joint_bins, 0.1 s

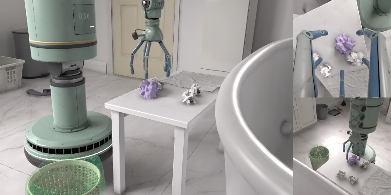R joints -22 24 1 27 32 0 -118, 379 136 562, 0 0 -100, -27 96 0, 148, tips 0 -80 191, 77 -25 192, 47 65 191, -47 65 191, -77 -25 192. Torso joints 65. Camera 985 -906 856, -49 81 -32, 85 52 1

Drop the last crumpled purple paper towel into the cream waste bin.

123 132 133 126 124 127 128 195 128 128 128 126 128 129 127 127 128 129 127 128 129 128 128 128
